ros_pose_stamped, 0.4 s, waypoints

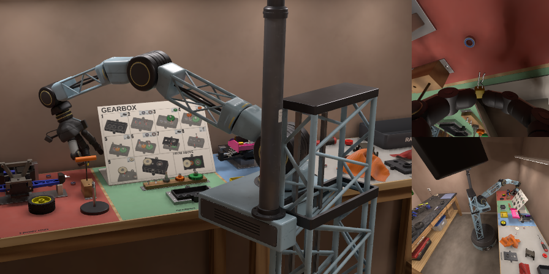R 846 154 955, -36 -20 -91, 65 -75 -9, 7, tips 0 -18 158, 30 123 159, 0 12 160, -30 116 163. Base. Camera -1012 1380 1720, 68 -67 -29, -70 -71 0
pose: {position: {x: 0.8465, y: 0.1541, z: 0.9551}, orientation: {x: 0.913, y: 0.350, z: -0.207, w: 0.031}}
gripper: {position: 0.0067}
thumb: {thumb_x: 0.0000, thumb_y: -0.0175, thumb_z: 0.1580}
index: {index_x: 0.0303, index_y: 0.1225, index_z: 0.1590}
middle: {middle_x: 0.0000, middle_y: 0.0125, middle_z: 0.1603}
ring: {ring_x: -0.0303, ring_y: 0.1162, ring_z: 0.1632}
base: {forward: 0.0000, left: 0.0000, turn_left: 0.000}

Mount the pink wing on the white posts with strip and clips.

pose: {position: {x: 0.8438, y: 0.1628, z: 0.9825}, orientation: {x: 0.886, y: 0.414, z: -0.210, w: 0.019}}
gripper: {position: 0.0000}
thumb: {thumb_x: 0.0000, thumb_y: -0.0099, thumb_z: 0.1538}
index: {index_x: 0.0303, index_y: 0.1249, index_z: 0.1567}
middle: {middle_x: 0.0000, middle_y: 0.0014, middle_z: 0.1547}
ring: {ring_x: -0.0303, ring_y: 0.1165, ring_z: 0.1629}
